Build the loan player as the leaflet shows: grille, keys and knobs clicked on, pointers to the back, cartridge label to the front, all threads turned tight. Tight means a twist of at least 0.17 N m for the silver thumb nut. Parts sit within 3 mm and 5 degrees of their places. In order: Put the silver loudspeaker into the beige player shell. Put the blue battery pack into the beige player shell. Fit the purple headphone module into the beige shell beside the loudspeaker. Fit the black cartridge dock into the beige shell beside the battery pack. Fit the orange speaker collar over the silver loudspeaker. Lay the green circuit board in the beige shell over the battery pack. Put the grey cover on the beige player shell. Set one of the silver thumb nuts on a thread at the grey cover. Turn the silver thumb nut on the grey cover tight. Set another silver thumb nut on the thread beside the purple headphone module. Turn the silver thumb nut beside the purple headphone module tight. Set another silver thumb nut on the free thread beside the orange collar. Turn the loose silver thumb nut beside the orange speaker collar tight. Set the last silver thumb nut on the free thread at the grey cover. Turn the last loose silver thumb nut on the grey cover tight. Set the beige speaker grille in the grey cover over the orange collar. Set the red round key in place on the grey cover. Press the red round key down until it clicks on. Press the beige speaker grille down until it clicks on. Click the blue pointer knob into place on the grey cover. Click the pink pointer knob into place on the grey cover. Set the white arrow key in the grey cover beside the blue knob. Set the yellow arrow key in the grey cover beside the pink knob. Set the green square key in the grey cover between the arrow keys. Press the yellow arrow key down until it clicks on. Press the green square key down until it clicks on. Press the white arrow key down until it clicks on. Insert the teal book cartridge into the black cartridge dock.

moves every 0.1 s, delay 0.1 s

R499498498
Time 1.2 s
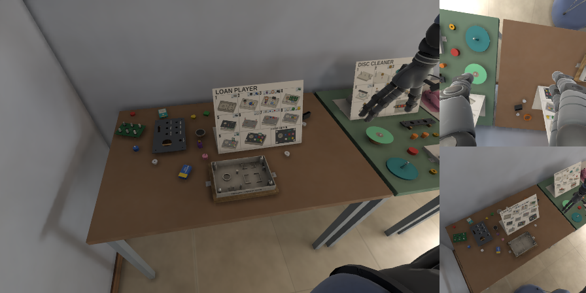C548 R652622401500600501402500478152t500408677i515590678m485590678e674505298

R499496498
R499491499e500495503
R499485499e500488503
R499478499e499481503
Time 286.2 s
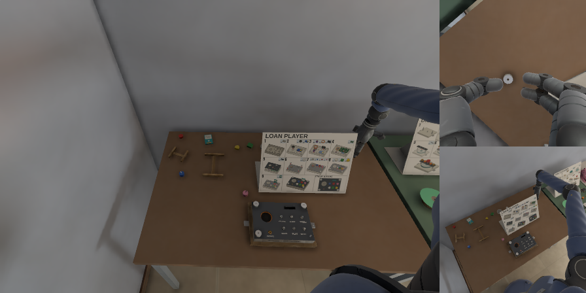C548 R676718438499600500440499420033t500471658i515527660m485527660e650580342

hold
R498499500501500499500
hold
hold
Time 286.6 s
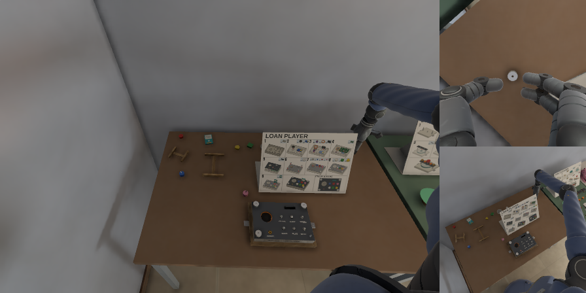C548 R675719442500600500440500420033t500471658i515527660m485527660e646582346

R498501499
R497505499
R497507498
R498508498
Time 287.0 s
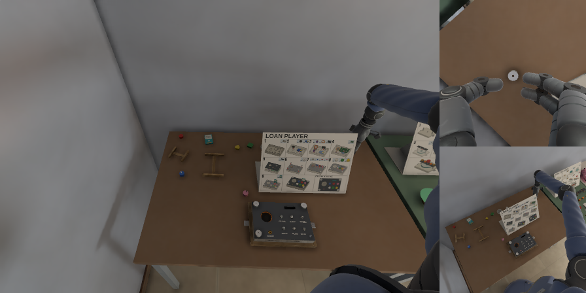C548 R675721443500600501440501420033t500471658i515527660m485527660e645583346

R499511497
R499514497
R498513498
R499510498
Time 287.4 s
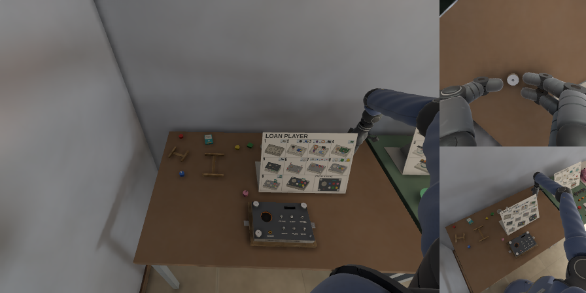C548 R675727443500600500440500420033t500471658i515527660m485527660e642587348

R499506497
R498504497
hold
hold
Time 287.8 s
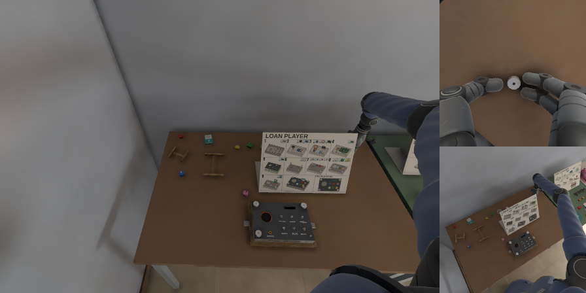C548 R675730443500600500440500420033t500471658i515527660m485527660e638591350

hold
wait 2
R498498496
R498498494
hold
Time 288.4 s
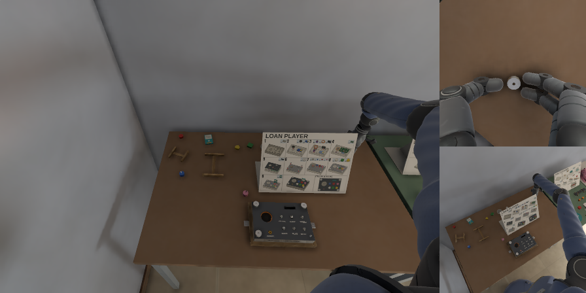C548 R675730443500600501440501420033t500471658i515527660m485527660e638591350

hold
hold
Rt500507500i500495500m500495500
hold
Ri500495500
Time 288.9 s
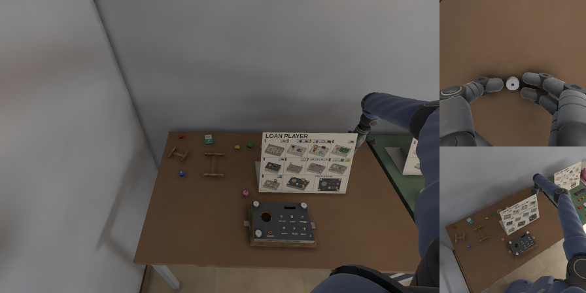C548 R675730442500600501440501420033t500471658i515527660m485526660e639591349

R498497496t500503500i500495500m500495500
Ri500495500m500495500
Rt500502500i500495500m500495500
Rt500503500i500495500m500495500
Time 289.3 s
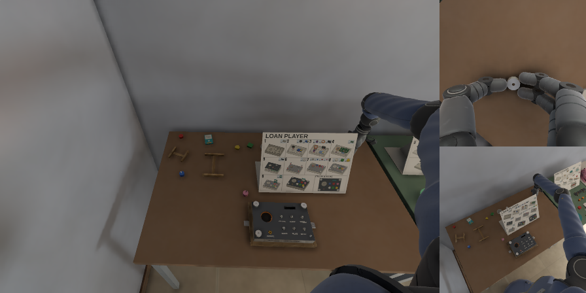C548 R675730442500600501440501420018t500478658i515519660m485519660e640590349

Rt500504500i500495500m500495500
Rt500499500i500495500m500501500
Rt500500499i500499499m500499499
Rt500503498i500498498m500497498
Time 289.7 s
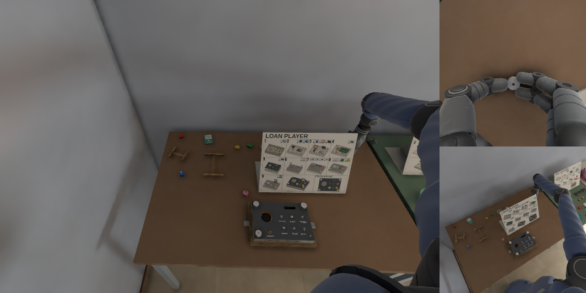C548 R675730442500600501440501420013t500480659i515515661m485516660e640590349

Rm500497499
hold
R499495497
R499493497
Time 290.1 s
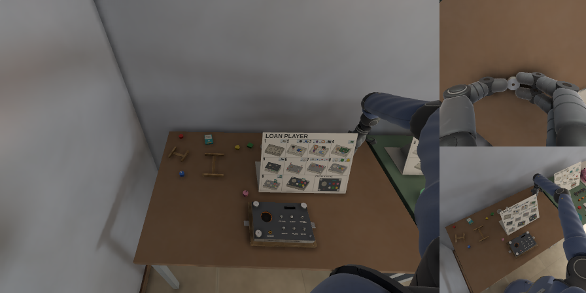C548 R675730442500600501440501420013t500480658i515515660m485516660e640590349

R498491497t500504499i500497499m500496499
R498489497
R499485496
R499484496
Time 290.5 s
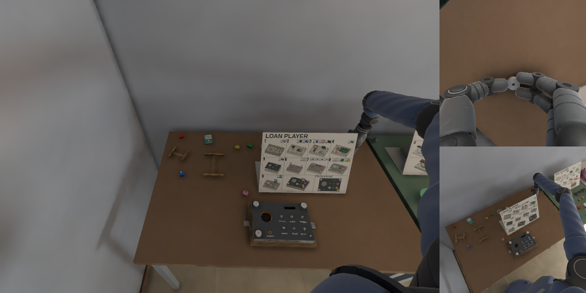C548 R674728442500600501440501420012t500481658i515515660m485516660e642588348

hold
R498496498
hold
hold
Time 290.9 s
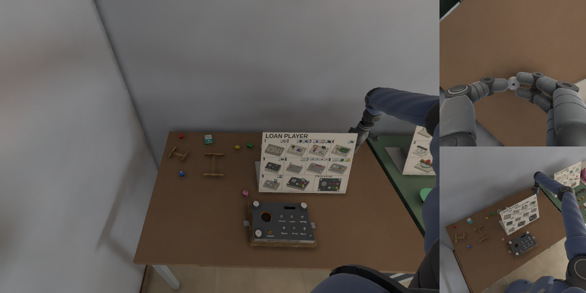C548 R674724442500600501440501420012t500481658i515515661m485516661e644585347

R499497497
hold
R499493497500498500500t500503499i500496498m500495497
R499488496500495500500e495497506
